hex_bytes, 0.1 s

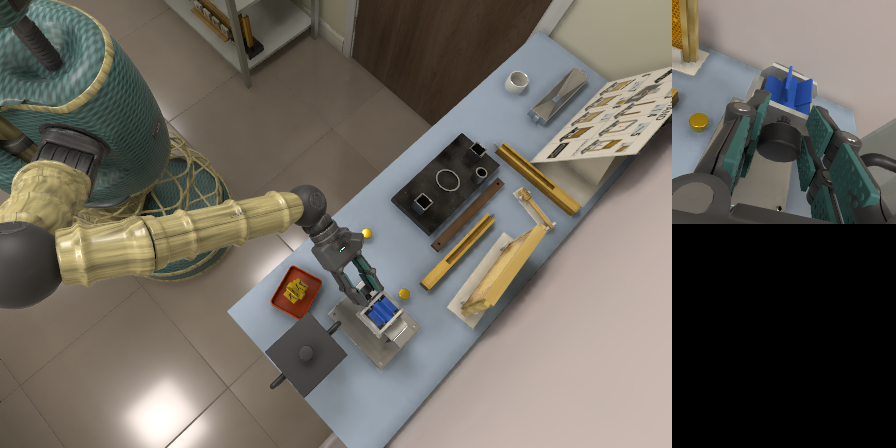R 113 921 170, 57 48 -66, -70 -14 -70, 36. Base. Camera 1091, 5 94 33, 100 -5 0

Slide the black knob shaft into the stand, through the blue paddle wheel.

7FA7FF7FE8037F6802899800800800
